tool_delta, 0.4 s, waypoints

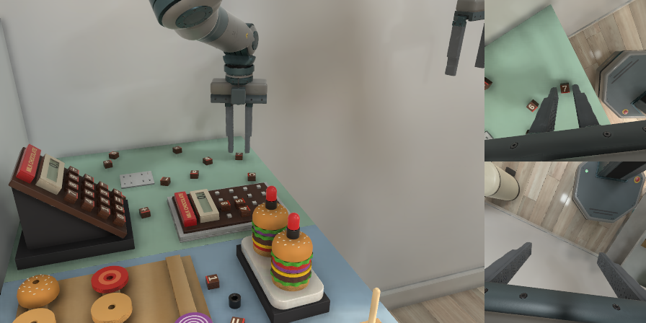R 573 259 1115, 0 100 0, -81 0 -58, 128. L -9 427 988, -1 100 -1, 100 1 -4, 29. Base. Camera 460, 0 43 90, 100 0 0

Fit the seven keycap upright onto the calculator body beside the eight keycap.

R501500500500500500500 L501500512500501500500 B500500500
